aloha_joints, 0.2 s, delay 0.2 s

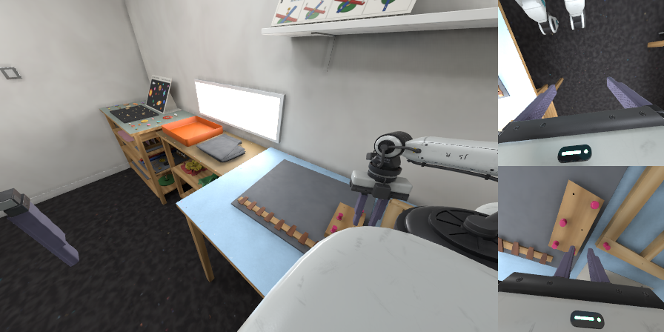R joints 77 131 -92 117 -83 84 52, 108 -553 902, -13 11 -99, -92 -37 8, 32. L joints 111 31 -88 99 -70 100 -110, 426 113 1087, 0 0 -100, 0 100 0, 128. Torso joints 366. Base. Head -45 35. Camera 132 -62 1353, 58 -58 -57, -71 -71 0
[1.930, 0.541, -1.529, 1.730, -1.228, 1.741, -1.917, 1.00, 1.339, 2.290, -1.611, 2.035, -1.453, 1.463, 0.914, 0.25, 0.366, 0.000, 0.000, 0.000, -0.784, 0.611]

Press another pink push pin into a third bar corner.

[1.930, 0.540, -1.529, 1.729, -1.228, 1.741, -1.917, 1.00, 1.343, 2.314, -1.631, 2.121, -1.414, 1.445, 0.793, 0.25, 0.366, 0.000, 0.000, 0.000, -0.783, 0.611]
